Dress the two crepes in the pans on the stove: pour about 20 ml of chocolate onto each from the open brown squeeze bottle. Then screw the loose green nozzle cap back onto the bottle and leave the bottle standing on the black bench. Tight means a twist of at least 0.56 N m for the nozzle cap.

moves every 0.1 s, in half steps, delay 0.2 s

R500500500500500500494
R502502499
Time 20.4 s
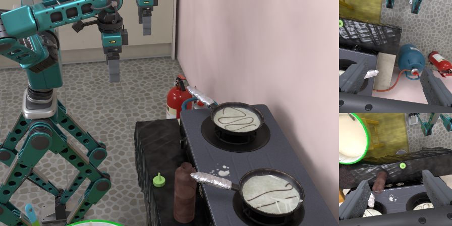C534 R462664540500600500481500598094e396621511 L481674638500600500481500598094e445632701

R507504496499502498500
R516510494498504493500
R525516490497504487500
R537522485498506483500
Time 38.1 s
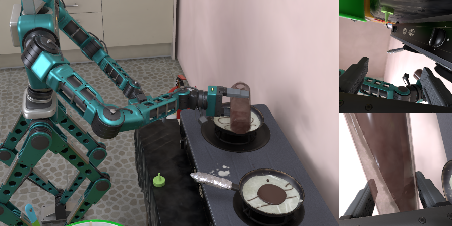C534 R569709571599500489501600506069e458700530 L488751600540508408592500540094e420728704

R498498501496500501500
hold
hold
hold
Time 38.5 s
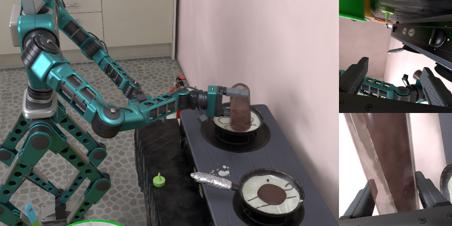C534 R569709571599500489500600504069e458699530 L488751600540508408592500540094e420728704

R500496500
hold
hold
hold
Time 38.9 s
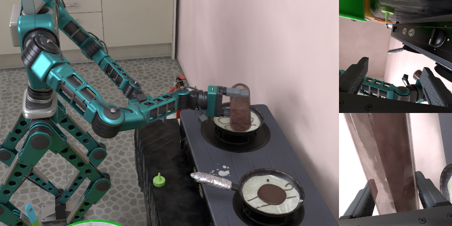C534 R569709571599500489500600504069e458699530 L488751600540508408592500540094e420728704

hold
hold
hold
hold
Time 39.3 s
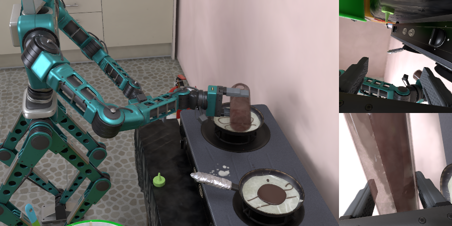C534 R569709571599500489500600504069e458699530 L488751600540508408592500540094e420728704

hold
hold
hold
hold
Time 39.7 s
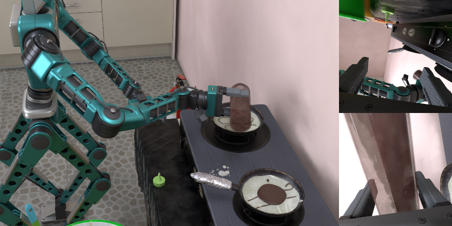C534 R569709571599500489500600504069e458699530 L488751600540508408592500540094e420728704

hold
hold
hold
hold
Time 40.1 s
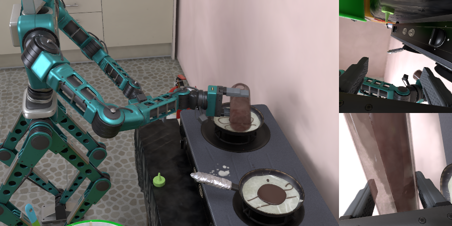C534 R569709571599500489500600504069e458699530 L488751600540508408592500540094e420728704

hold
hold
hold
hold
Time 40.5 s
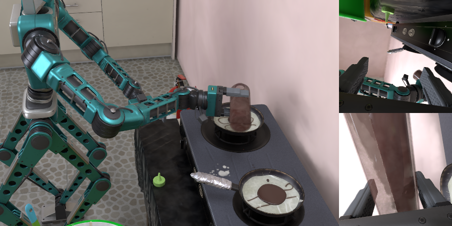C534 R569709571599500489500600504069e458699530 L488751600540508408592500540094e420728704

hold
hold
hold
hold
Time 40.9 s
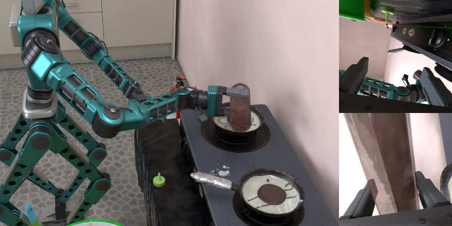C534 R569709571599500489500600504069e458699530 L488751600540508408592500540094e420728704

R500498500502500499500
R500498500506500500500
R500498500513500499500
R498498501517500496500
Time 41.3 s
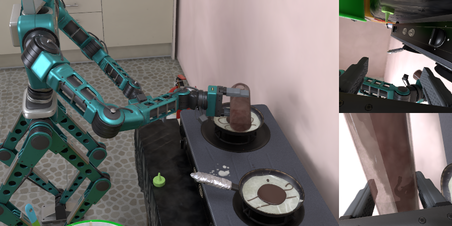C534 R569709571599500488500600506069e458700530 L488751600540508408592500540094e420728704

R498498501522500495500
R500496500526500496500
R500498500523500498500
R500498500517500498500
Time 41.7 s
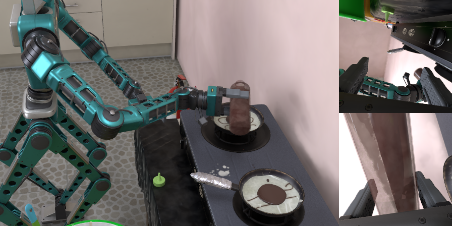C534 R569709571599500489503597523069e457702531 L488751600540508408592500540094e420728704

R500498500511500499500
R500496500507500498500e502496499
hold
R498496499500500500500
